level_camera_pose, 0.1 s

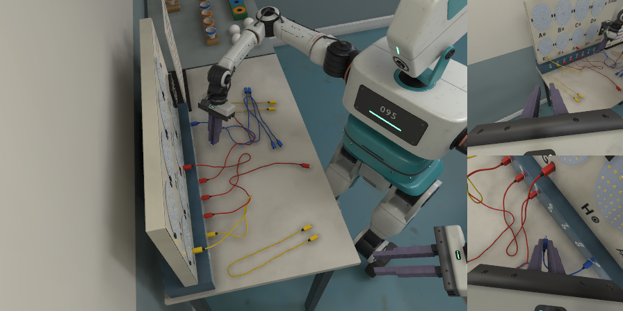R -152 994 803, -18 96 -24, -81 0 58, 12. L 266 780 251, -85 50 14, 17 0 99, 24. Base. Camera 1087, -6 81 59, 100 8 0
R462749451482596476419500558012 L566695313415550514517500599024 B500500500

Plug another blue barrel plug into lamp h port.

R460743451472594480441500581000
